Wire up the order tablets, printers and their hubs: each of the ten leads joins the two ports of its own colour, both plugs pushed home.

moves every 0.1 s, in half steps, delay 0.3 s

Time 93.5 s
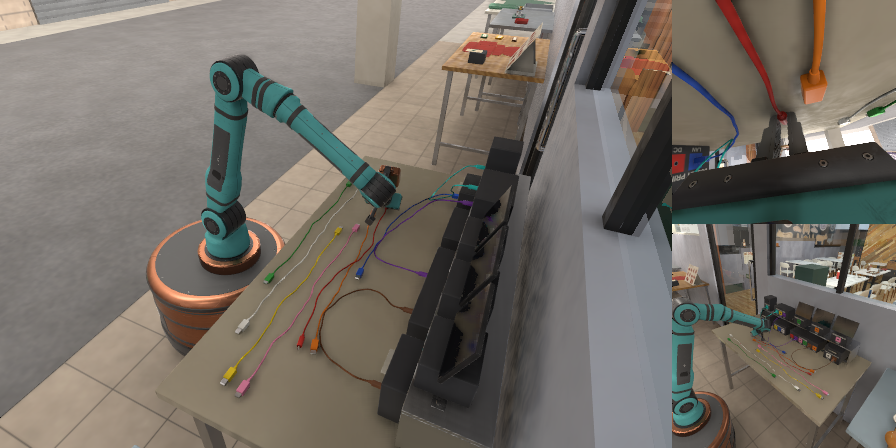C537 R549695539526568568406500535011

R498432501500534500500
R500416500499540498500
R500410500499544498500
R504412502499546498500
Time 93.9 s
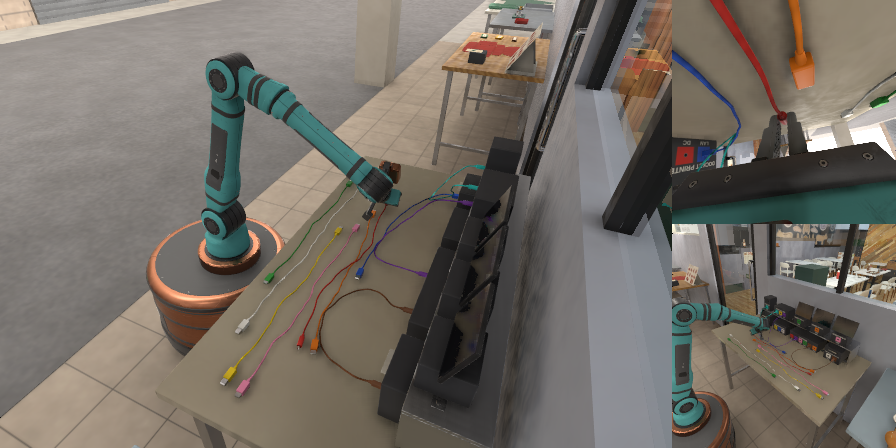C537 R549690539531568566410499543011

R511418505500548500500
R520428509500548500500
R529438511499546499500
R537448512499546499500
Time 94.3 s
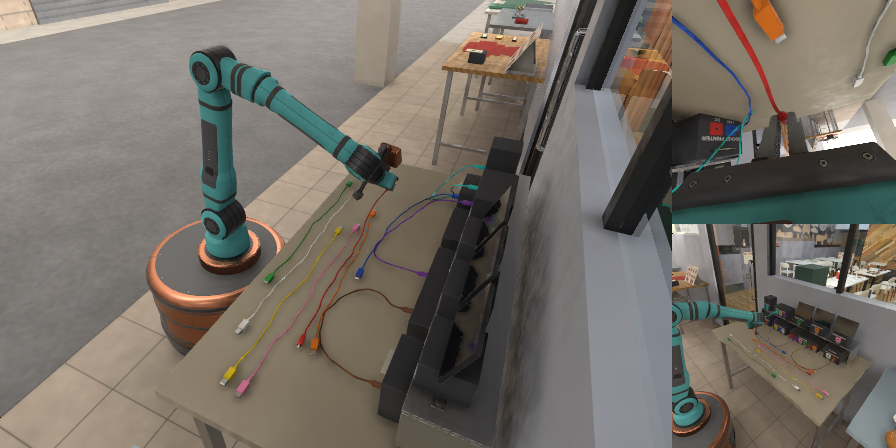C537 R550673539550568553428500569011

R543454516500546497500
R546458517501548498500
R547458518499548497500
R547456518498548499500
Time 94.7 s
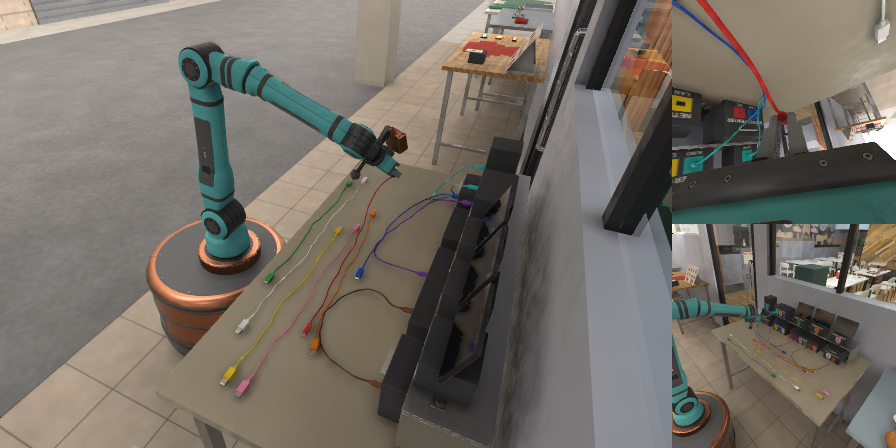C537 R555664541562569539447500585011

R547458518498546499500
R547460517500546500500
R548462515500546498500
R549476510500546498500
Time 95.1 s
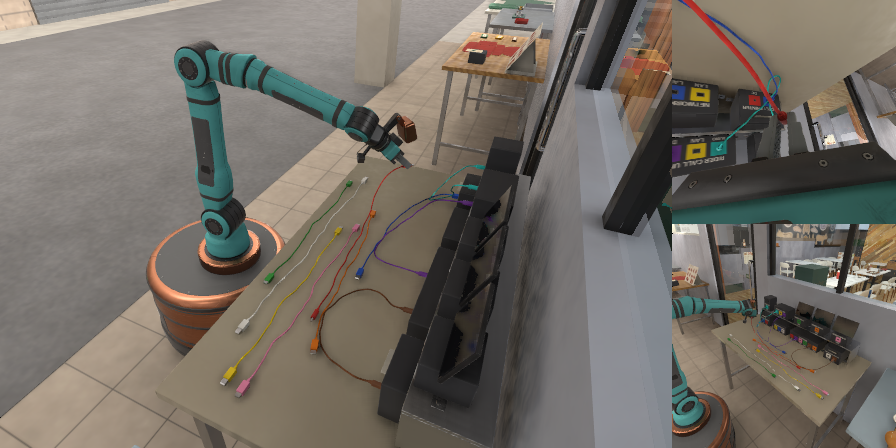C537 R564657544570568519474500597011

R554496501500548498500
R560522489500548500500
R565548478500548500500
R569566470500544498500
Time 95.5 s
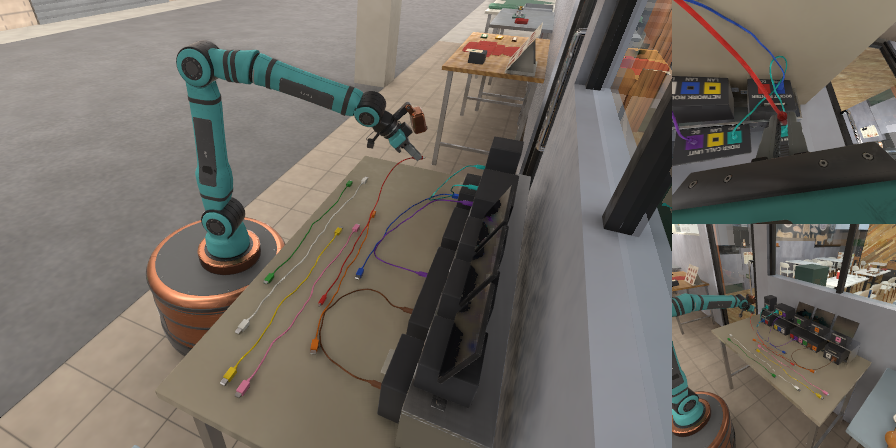C537 R573652546573568498502500600011

R572576464500542498500
R567570466499534498500
R554556473
R534534482499510498500
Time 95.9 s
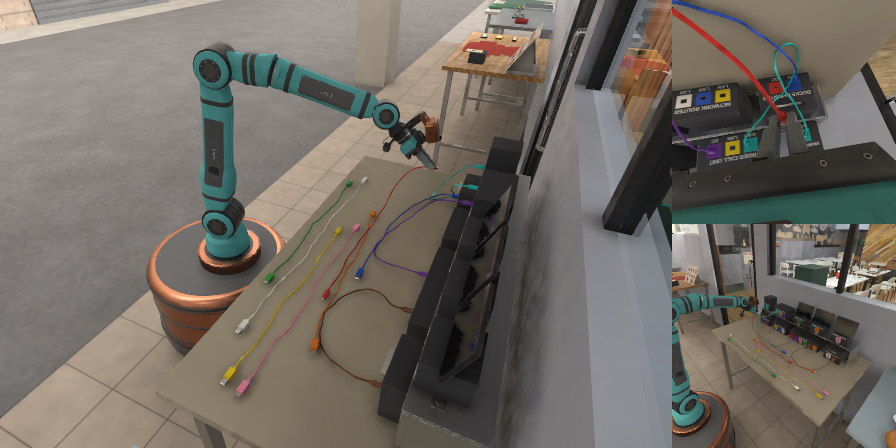C537 R587663541569568476533499594011

R514514492
R504502498500502500500
R498498501
hold
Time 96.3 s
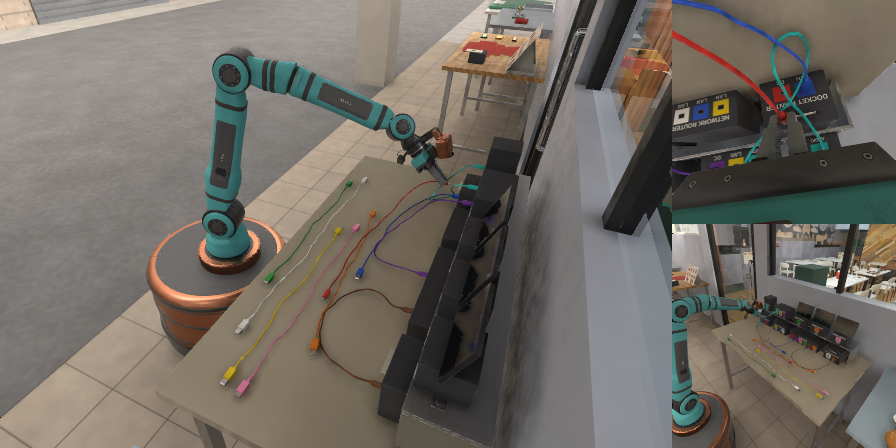C537 R594671538567568469542500591011

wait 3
R496522500499500498500
R496546500498500496500
R497568499
R504568498
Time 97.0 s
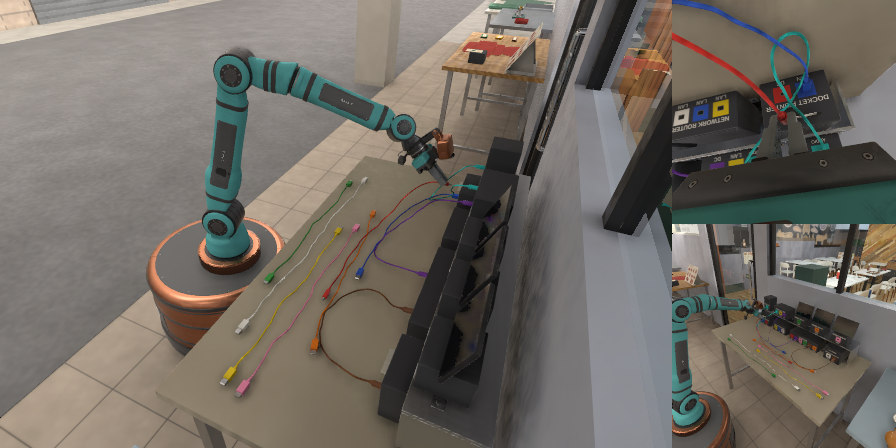C537 R595671538566568469542500591011

R511558495
R518542492
R524524489
R525510486
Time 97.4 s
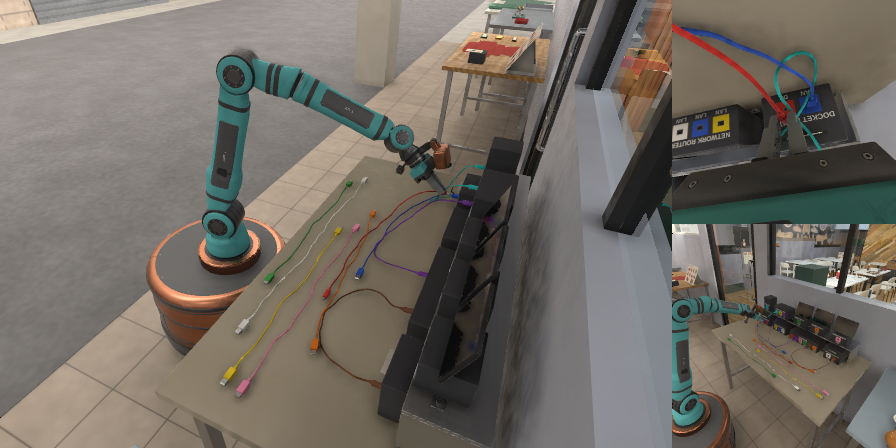C537 R595681538567567469542500591011

R526500486
R528498485
R527496487
R525496488
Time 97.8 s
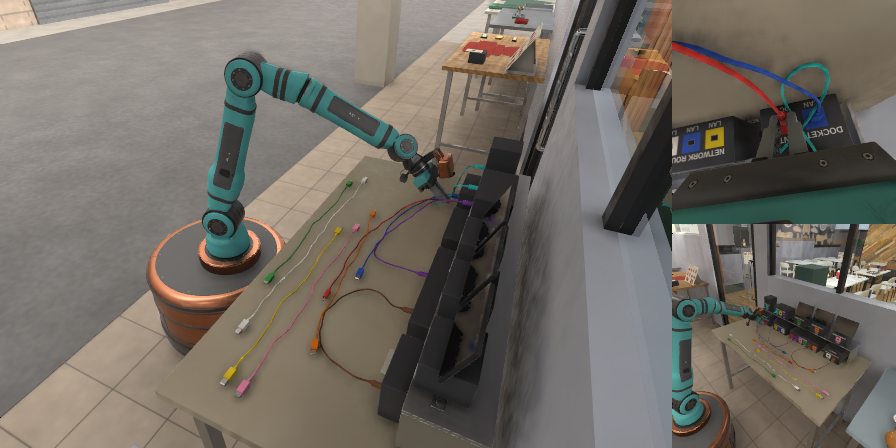C537 R599688535567567469542500591011

R520496491
R518496492
R516498492498498496500
hold
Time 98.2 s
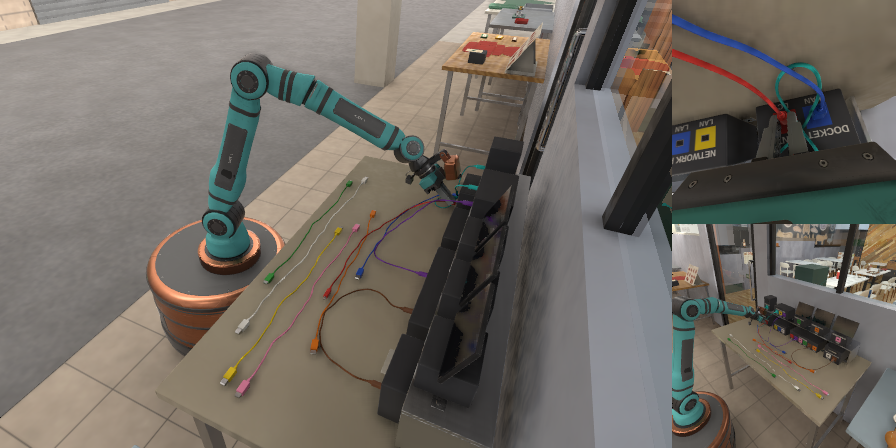C537 R603688534566568469543500590011

R502496499
R496498502
R495498503
hold
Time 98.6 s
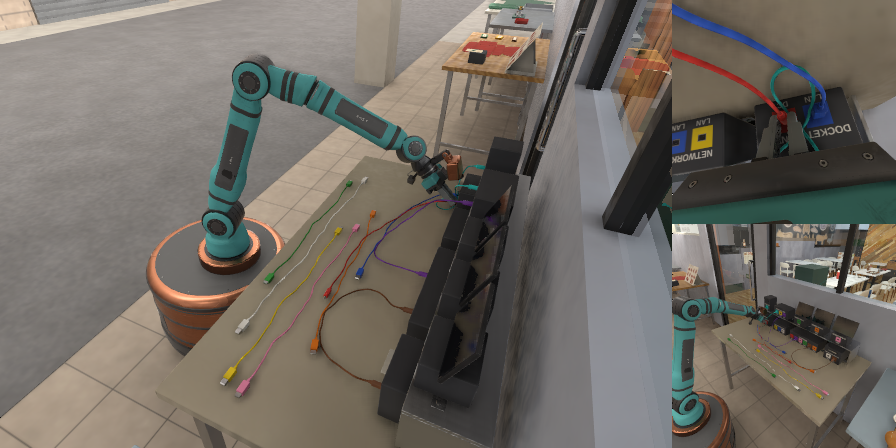C537 R604688533566568469542500591011

hold
hold
hold
hold
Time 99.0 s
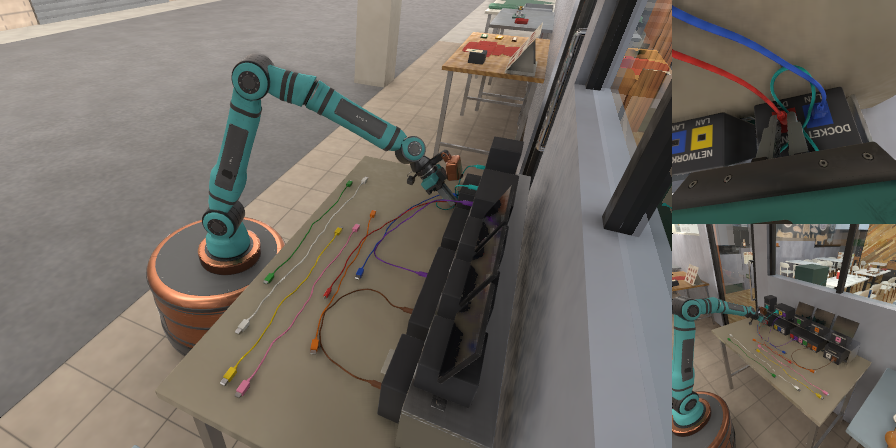C537 R604688533568567469542500591011

hold
R496496502500500500516
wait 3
R490490502
R476476509
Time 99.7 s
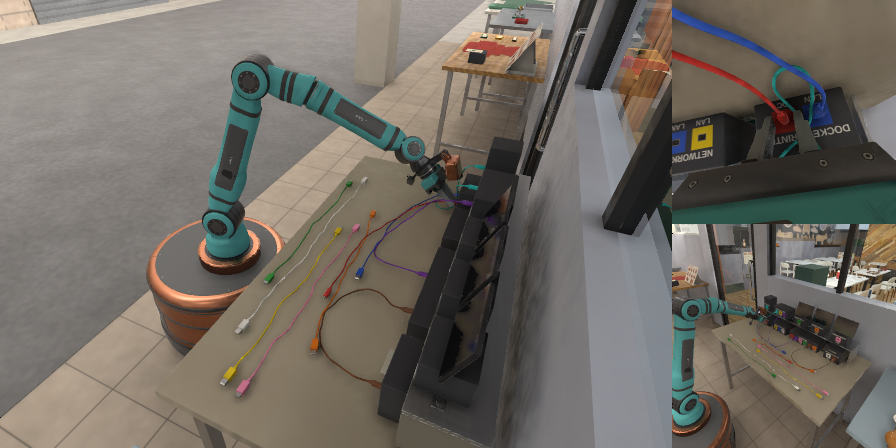C537 R604687533568567469542500591027

R456452520500502500500
R436430529500508500500
R422412536500516500500
R414406539500522500500
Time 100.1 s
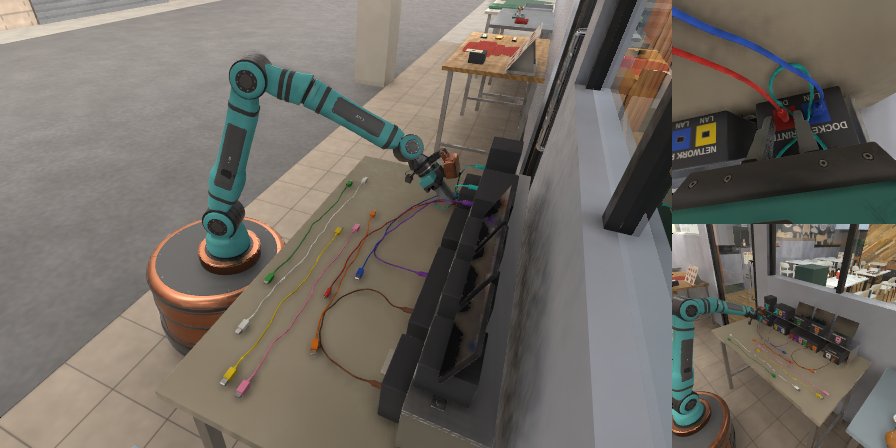C537 R600684535567567469542500591027

R411408532500530500500
R408414515501536502500
R407430487501542502500
R413450456501544502500
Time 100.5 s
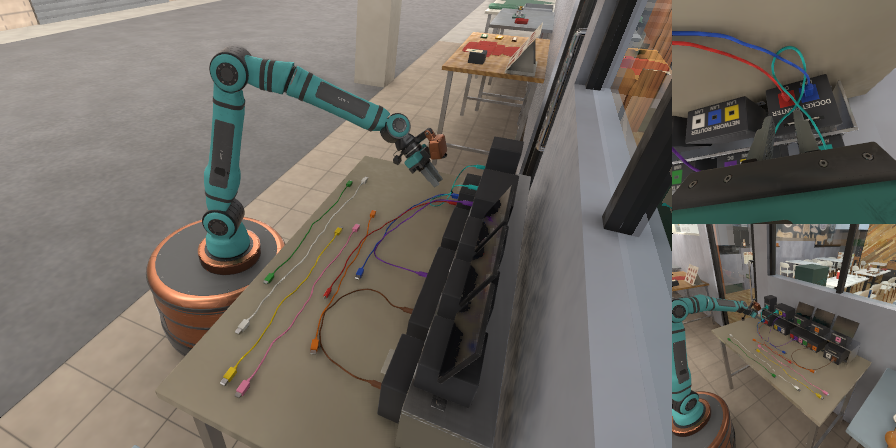C537 R586669541563567461553500585027

R421474428500546500500
R428492405499548501500
R431502392499548501500
R432508386499548502500
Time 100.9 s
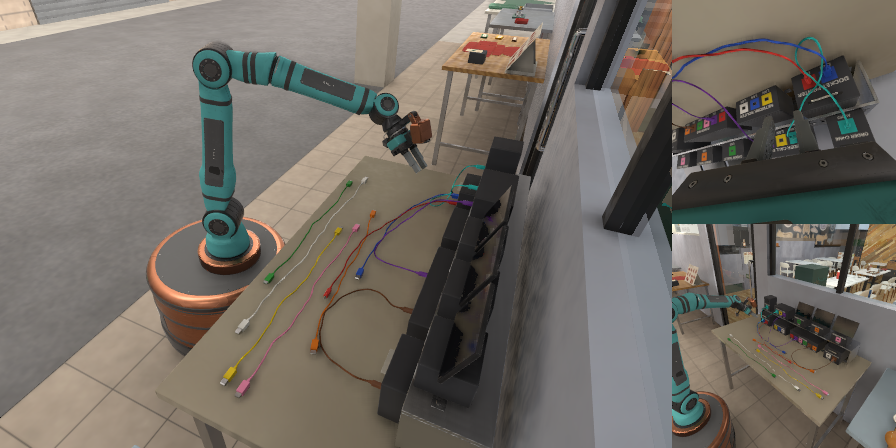C537 R570659536551567446573499568027

R432510385502546501500
R433510386502546501500
R432508386499548502500
R432508387499548502500
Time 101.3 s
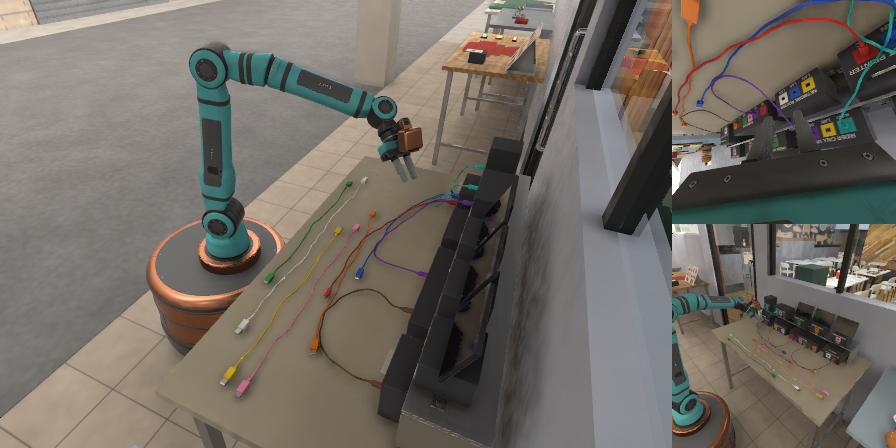C537 R560659519535567435588500548027

R432508387499548502500
R432508386500546500500
R433510387500546500500
R432510386500548502500
